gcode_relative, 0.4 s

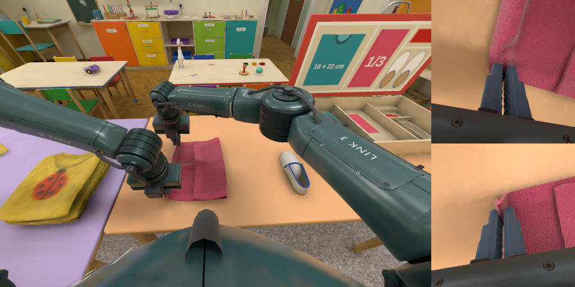R 537 121 34, 17 5 -98, 1 -100 -4, 4. L 334 126 39, 16 4 -99, 1 -100 -4, 5. Base. Head -3 45. Camera 110 -4 445, 71 -4 -71, -5 -100 0

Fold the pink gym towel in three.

T1 G91 G1 X0.9 Y-21.3 Z21.1 A3.9 B1.4 C0.2 S0.0
T2 G91 G1 X0.1 Y-26.4 Z24.0 A4.0 B1.1 C-0.2 S6.6
